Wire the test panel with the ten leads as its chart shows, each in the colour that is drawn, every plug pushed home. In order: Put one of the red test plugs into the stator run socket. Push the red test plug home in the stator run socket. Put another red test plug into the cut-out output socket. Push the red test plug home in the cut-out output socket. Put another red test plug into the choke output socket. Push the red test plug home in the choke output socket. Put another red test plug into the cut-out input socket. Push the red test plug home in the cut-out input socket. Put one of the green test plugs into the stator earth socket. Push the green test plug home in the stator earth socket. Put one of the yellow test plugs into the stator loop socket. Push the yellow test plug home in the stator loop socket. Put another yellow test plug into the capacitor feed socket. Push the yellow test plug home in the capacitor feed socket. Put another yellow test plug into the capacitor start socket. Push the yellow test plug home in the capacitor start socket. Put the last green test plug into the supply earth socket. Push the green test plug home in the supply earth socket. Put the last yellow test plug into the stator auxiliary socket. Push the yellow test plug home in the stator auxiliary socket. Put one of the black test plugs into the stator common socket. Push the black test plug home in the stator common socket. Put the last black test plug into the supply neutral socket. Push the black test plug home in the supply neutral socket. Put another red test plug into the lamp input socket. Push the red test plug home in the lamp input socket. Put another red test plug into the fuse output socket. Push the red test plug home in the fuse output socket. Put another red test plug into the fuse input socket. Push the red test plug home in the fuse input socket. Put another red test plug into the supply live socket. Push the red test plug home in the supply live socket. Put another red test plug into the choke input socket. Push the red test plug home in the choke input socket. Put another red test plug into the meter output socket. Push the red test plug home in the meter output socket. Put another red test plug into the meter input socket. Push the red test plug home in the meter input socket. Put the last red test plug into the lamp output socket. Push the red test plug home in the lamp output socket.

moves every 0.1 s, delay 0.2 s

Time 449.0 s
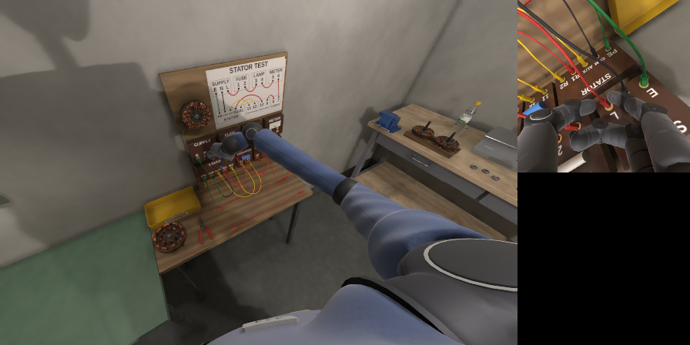C546 R445664438457570557412453492000t500476669i515515678m485475620e583641357 E480545

hold
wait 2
Rt500514498i500486493
Rt500514498
Rt500511499i500488493
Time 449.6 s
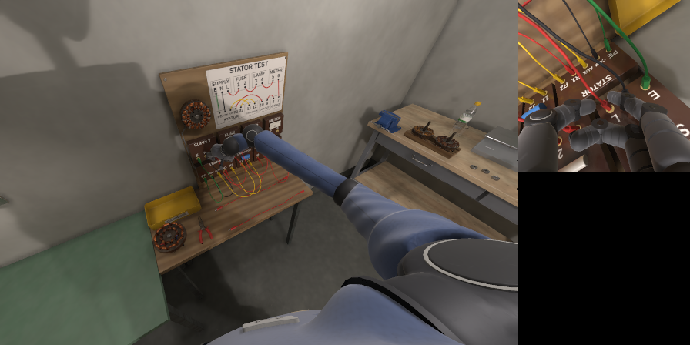C546 R445664437457570557412453491000t500476669i515514678m485475620e584641357 E480545

Ri500493496
Rt500507497i500489494
Rt500509495i500485491
Ri500483490
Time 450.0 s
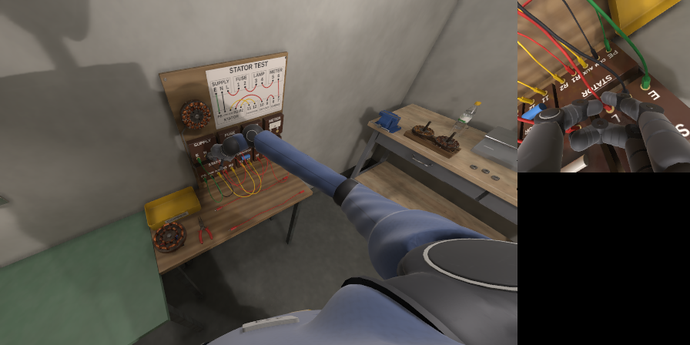C546 R445664437457570557412453491000t500487669i515505673m485475620e584641357 E480545

Rt500508495i500483490
Rt500508495i500483490
Rt500509494
hold
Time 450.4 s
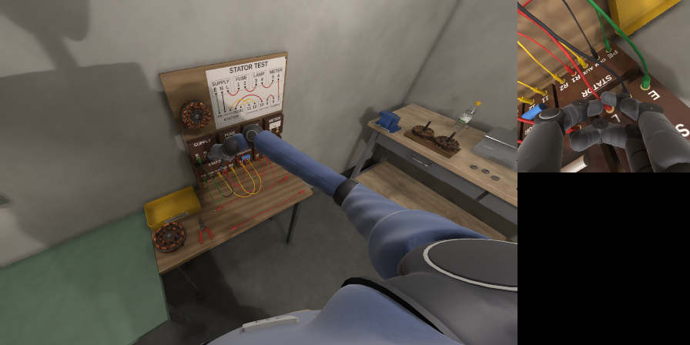C546 R445664437457570557412453491000t500488668i515504672m485475620e584641357 E480545

hold
R498499501501501500500
R497498503
R496498505
R495497506t500504500i500494498
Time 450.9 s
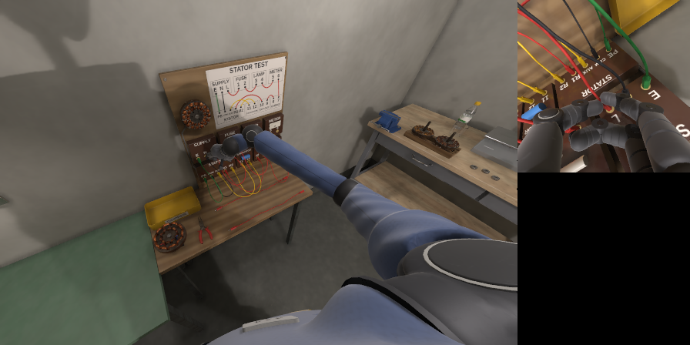C546 R445664438457570557412453492000t500487667i515503671m485475620e583641357 E480545

R494498507t500508499i500492498
R495498508t500511497i500489497
R496499506t500514494i500486495
R496500505t500516491i500485493
